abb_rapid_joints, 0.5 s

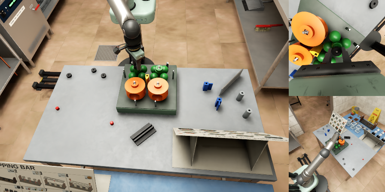R joints 5 53 37 69 -31 68 -95, 663 168 161, 0 0 -100, -79 -62 0, 30. Torso joints 579. Base. Camera 1370 330 912, -56 -11 -82, -10 99 -7
MoveAbsJ [4.5,52.6,37.1,68.7,-31.1,68.3,-95.4], vmax, fine, tool0;
g_MoveTo 30.5;
Set_torso [578.9];
Set_base [0.0,0.0,0.0];

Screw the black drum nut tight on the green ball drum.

MoveAbsJ [-2.8,49.5,22.7,68.4,-18.7,65.6,-35.0], vmax, fine, tool0;
g_MoveTo 19.7;
Set_base [0.0,0.2,0.0];
